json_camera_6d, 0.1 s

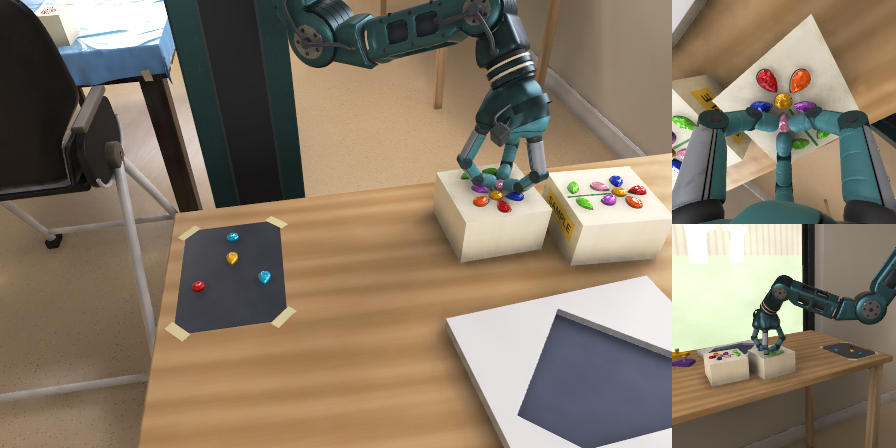R 242 -56 769, 2 82 57, -56 -46 69, 13, tips 0 -15 136, 13 7 136, -13 7 136. Base. Camera 1299, -5 -76 -64
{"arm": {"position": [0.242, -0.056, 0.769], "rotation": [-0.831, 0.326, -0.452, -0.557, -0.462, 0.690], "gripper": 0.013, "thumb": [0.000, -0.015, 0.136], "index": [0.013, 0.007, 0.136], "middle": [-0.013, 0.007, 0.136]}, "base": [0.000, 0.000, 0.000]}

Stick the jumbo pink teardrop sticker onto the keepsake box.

{"arm": {"position": [0.242, -0.055, 0.770], "rotation": [-0.830, 0.325, -0.452, -0.557, -0.463, 0.689], "gripper": 0.016, "thumb": [0.000, -0.017, 0.136], "index": [0.014, 0.008, 0.136], "middle": [-0.014, 0.008, 0.136]}, "base": [0.000, 0.000, 0.000]}
